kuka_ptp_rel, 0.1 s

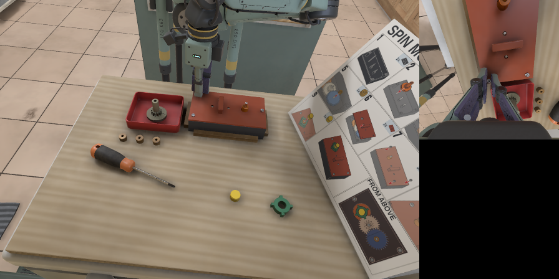R joints -84 105 60 132 59 101 40, 517 68 81, 0 0 -100, 100 -10 0, 7. Torso joints 563. Base. Camera 1032 135 516, -63 -3 -78, -14 99 7

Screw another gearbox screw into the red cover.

PTP_REL {A1 0.14, A2 0.11, A3 0.18, A4 -0.17, A5 0.02, A6 -0.13, A7 12.99}
GRIP(0.0)
